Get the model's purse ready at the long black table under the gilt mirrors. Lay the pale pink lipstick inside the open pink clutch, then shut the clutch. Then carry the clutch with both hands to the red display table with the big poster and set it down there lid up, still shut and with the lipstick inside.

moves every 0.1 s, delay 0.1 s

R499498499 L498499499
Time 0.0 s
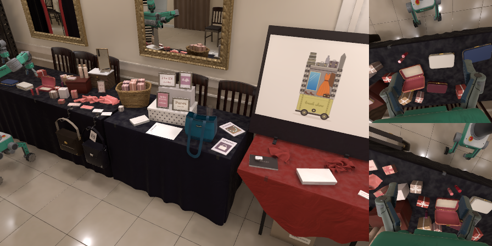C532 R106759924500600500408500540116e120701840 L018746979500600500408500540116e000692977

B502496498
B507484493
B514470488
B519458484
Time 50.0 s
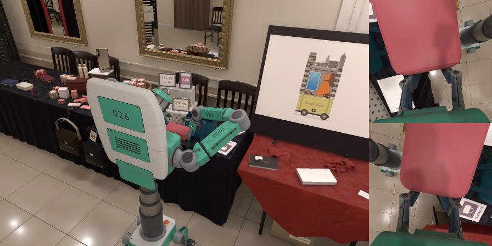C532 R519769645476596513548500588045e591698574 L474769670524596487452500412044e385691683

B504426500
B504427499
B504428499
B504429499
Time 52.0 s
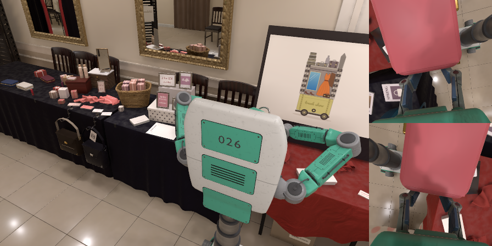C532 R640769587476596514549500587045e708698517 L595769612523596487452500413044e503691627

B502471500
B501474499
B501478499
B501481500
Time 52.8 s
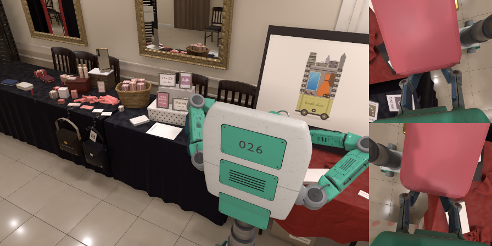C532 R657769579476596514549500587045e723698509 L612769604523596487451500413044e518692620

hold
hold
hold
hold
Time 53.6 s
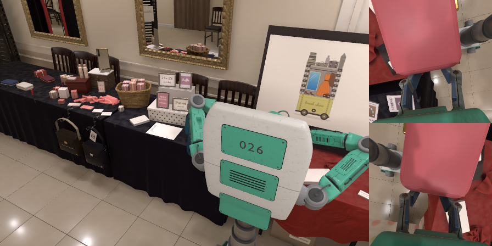C532 R657769579476596514549500587045e724698509 L612769604524596487451500413044e519691620

B518480501
B526472501
B533465501
B538460501
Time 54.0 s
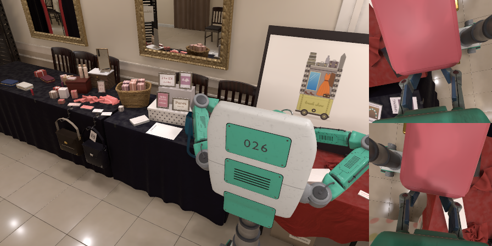C532 R668769583477596513548500587045e740698513 L623769608524596487452500413044e535691624

B541456501
B543454501
B545453501
B545454501
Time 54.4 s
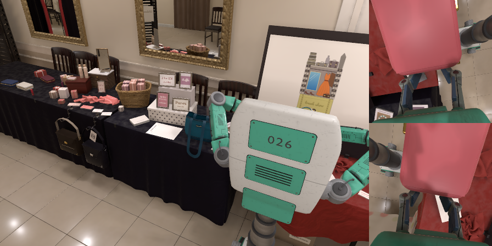C532 R696769589476596513548500588045e766698520 L650769614523596487452500412044e561691630

B542457501
B538460501
B532465500
B526471500
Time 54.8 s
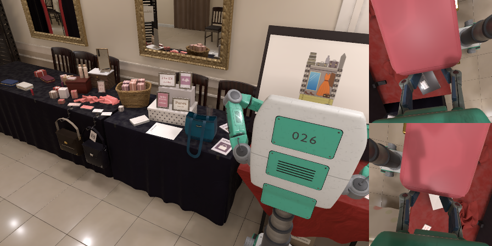C532 R723769597476596513548500588045e790698527 L678769621523596487452500412044e584691636

B519480500
B512488500
hold
hold
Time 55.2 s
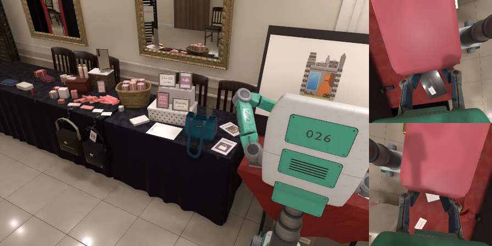C532 R731769599476596513548500588045e797697530 L686769624523596487452500412044e591692639

hold
hold
hold
hold
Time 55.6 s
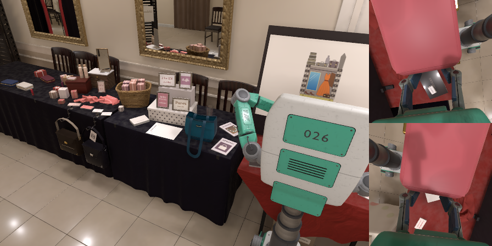C532 R729769599476596513548500588045e797698530 L684769624524596487452500412044e591692639

hold
hold
hold
hold
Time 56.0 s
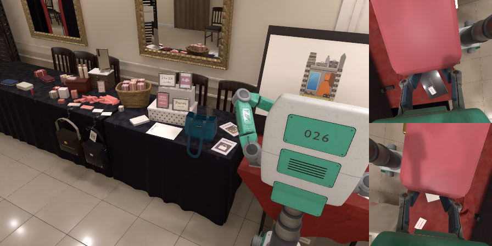C532 R730769599476596513548500588045e798698529 L685769623523596487452500412044e592691639

R505511514500497500500 L510510508500498499500
R514524528500495500500 L518523519500496499500
R519530535501495501500e501527523 L522530525499495499500
R519529535501495501497e500528522 L522529525500495499500
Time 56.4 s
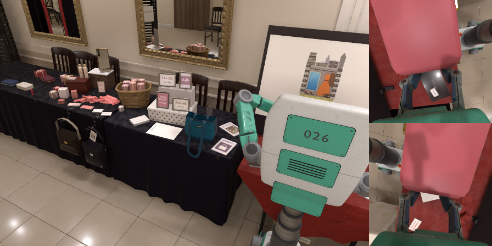C532 R737778609475596512544500590045e798704535 L690778631524596488456499410044e598696642

R518528532501495500509e497527523 L521528522501495499500
R517528532501495500500e495525523 L521527522501495499500
R517528533501495500500e494527523 L521527523500495498500
R517528534501495500500e492529524 L521528524500495498500
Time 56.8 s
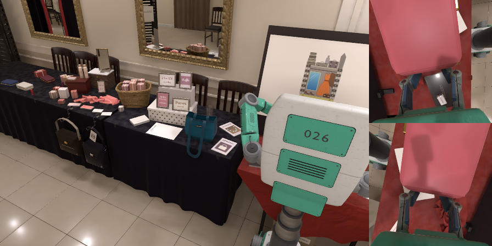C532 R748793625474596509536501593044e797716544 L699793643525596489464499407044e607705645

R517528533502495500500e490529524 L521528524501495499500
R516528532502495500500e487529525 L521528523501495499500
R515529529501496500500e486530523 L520529521501496499500
R512530526501496500500e485531521 L517529519501496498500
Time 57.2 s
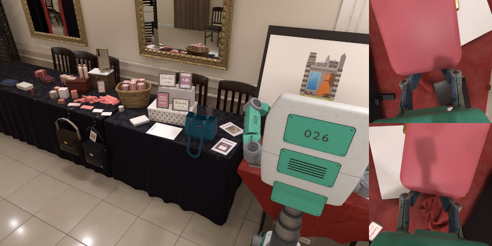C532 R756805637474596508531501595044e792728554 L707805653525596491469499405044e617715648

R508532519e486530518 L513531513
R503533512e487529516 L510533508
R501533508501499500490 L507533505501499499500
R499532505 L506532503
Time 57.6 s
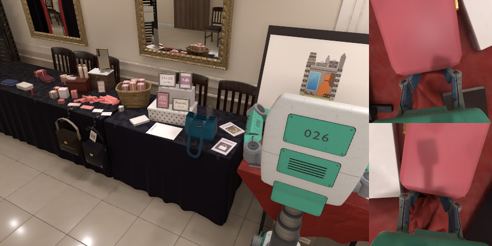C532 R760821643473596507529501596044e788739560 L710821658526596492471500404044e623726648

R498527503 L504527501
R496521501501500500510 L503520500
R495514500501499500508 L503513500
R495509499 L503508499
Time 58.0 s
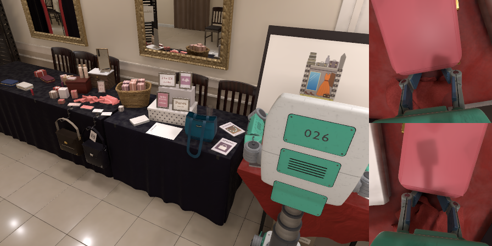C532 R761831644474596508529500596035e785745562 L711832659525596492471500404044e626734649

R495505499 L503504498
R495504499 L502503498
hold
hold
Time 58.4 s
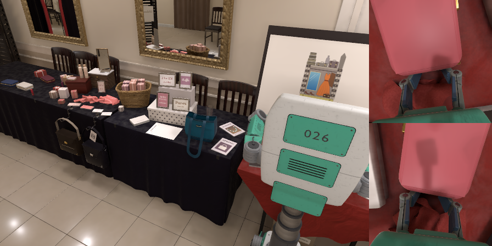C532 R761832644474596508528499596042e785746562 L711833659526596493471500404044e626735649

L502502499
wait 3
R500500499 L498500500
R503497498e502506497 L495497501
R507489497 L491489501
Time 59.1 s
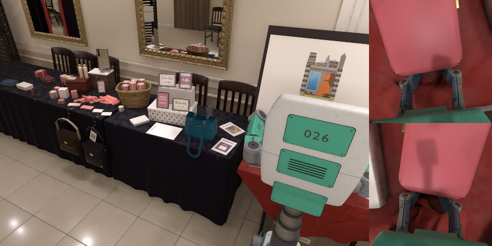C532 R761832644473596508528500596043e785747562 L710832659526596492472500404044e626734649

R508478495500500500507 L490478501500500500507
R506466494 L489467499
R505461491500500500524 L488461496500500500523
R503456485 L485457491
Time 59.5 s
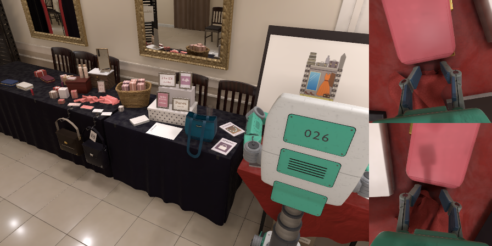C532 R764820642473596508528500596059e790739558 L706820659526596493472500404044e619725650

R500453479500500500525e516473481 L482454485500500500539e479467497
R497452474e517474478 L480453480e477466495
R496456472500500500510e514476478 L479457479499500500510e476470494
R496466478e509482483 L482467482e480479495
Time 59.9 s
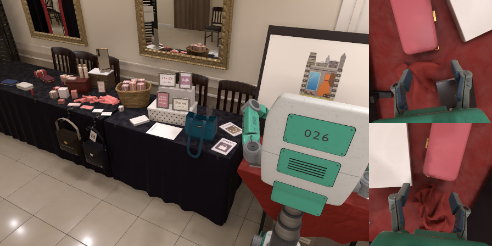C532 R764801632474596509529499596090e798725547 L698801652527596493472501404090e608710647

R497478486 L486477487
R499489493 L493487493
R499496497
hold
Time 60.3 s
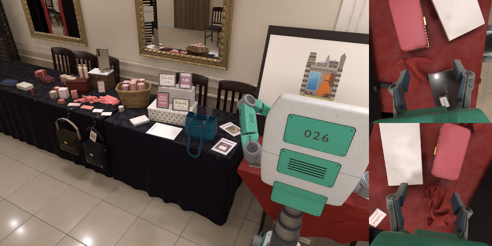C532 R763795628474596509528499596090e799722543 L694795648527596492472500404090e603705646

hold
hold
hold
R500499500
hold
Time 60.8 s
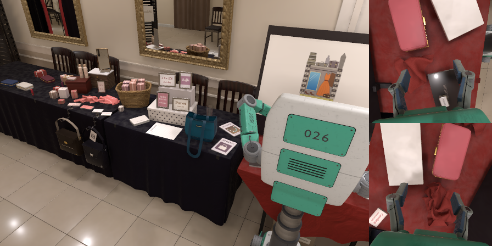C532 R763795628473596509528499596090e799722543 L694795648527596492472500404090e603706646

hold
hold
hold
hold
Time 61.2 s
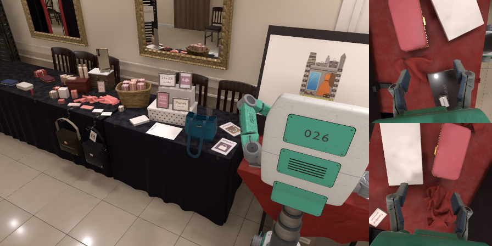C532 R763795628473596508528499596090e799722543 L694795648527596492472500404090e603706646

hold
hold
hold
hold
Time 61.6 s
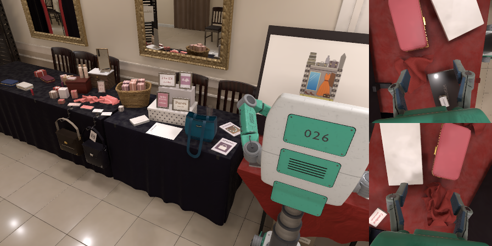C532 R763795628473596509528499596090e799722543 L694795648527596492472500404090e603706646

done
